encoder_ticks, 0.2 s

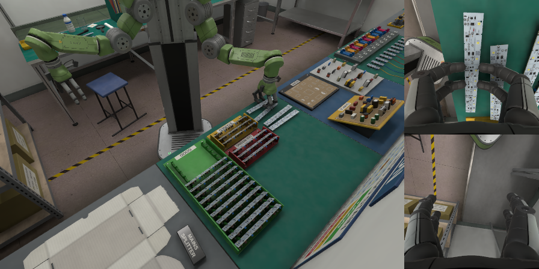R joints 55 -33 74 72 119 150 16, 277 -475 153, 0 0 -100, 67 74 0, 126, tips 18 -74 147, 18 74 147, -18 74 147, -18 -74 147. L joints 54 -19 35 82 139 120 -63, 275 464 -1, 0 0 -100, 85 53 0, 20, tips 18 18 130, 18 -18 130, -18 -18 130, -18 18 130. Torso joints 758. Base. Camera 1126 112 736, -67 1 -74, 6 100 -4
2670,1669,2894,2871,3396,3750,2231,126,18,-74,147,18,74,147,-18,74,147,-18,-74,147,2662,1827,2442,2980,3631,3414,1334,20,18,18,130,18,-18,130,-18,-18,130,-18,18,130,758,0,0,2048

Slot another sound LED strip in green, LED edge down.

2670,1669,2894,2871,3396,3750,2231,126,18,-74,147,18,74,147,-18,74,147,-18,-74,147,2660,1826,2448,2981,3626,3423,1330,4,18,16,129,18,-14,129,-18,-13,128,-18,13,128,758,0,0,2048
